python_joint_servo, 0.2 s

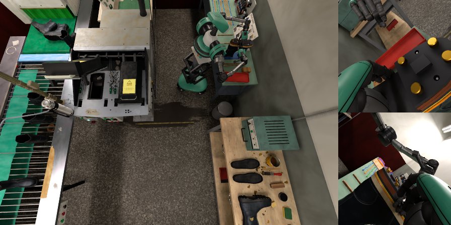R joints 120 112 -109 133 147 -54 -86, 348 -223 1067, 39 49 -78, 2 84 54, 34, tips 15 13 110, 15 80 111, 6 44 74, -10 40 66, -21 39 60. L joints 90 19 -70 81 108 -80 -52, 470 -70 1042, 6 -4 -100, 38 93 -1, 96, tips 15 12 123, 21 -103 125, 4 -106 126, -13 -107 122, -29 -105 102. Torso joints 250. Base. Camera -873 -1035 2448, 10 25 -96, 94 -33 1
right.servo_j([2.103, 1.959, -1.911, 2.316, 2.569, -0.948, -1.498])
right.gripper.move(0.034)
right.move_thumb(0.015, 0.013, 0.110)
right.move_index(0.015, 0.080, 0.111)
right.move_middle(0.006, 0.044, 0.074)
right.move_ring(-0.010, 0.040, 0.066)
right.move_little(-0.021, 0.039, 0.060)
left.servo_j([1.576, 0.324, -1.219, 1.416, 1.881, -1.395, -0.902])
left.gripper.move(0.096)
left.move_thumb(0.015, 0.012, 0.123)
left.move_index(0.021, -0.103, 0.125)
left.move_middle(0.004, -0.106, 0.126)
left.move_ring(-0.013, -0.107, 0.122)
left.move_little(-0.029, -0.105, 0.102)
torso.move(0.250)
base.move(0.000, 0.000, 0.000)

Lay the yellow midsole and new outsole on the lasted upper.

right.move_index(0.015, 0.081, 0.111)
right.move_middle(0.006, 0.043, 0.074)
left.servo_j([1.605, 0.312, -1.198, 1.399, 1.894, -1.424, -0.887])
left.move_thumb(0.015, 0.011, 0.123)
left.move_index(0.021, -0.106, 0.124)
left.move_middle(0.004, -0.105, 0.126)
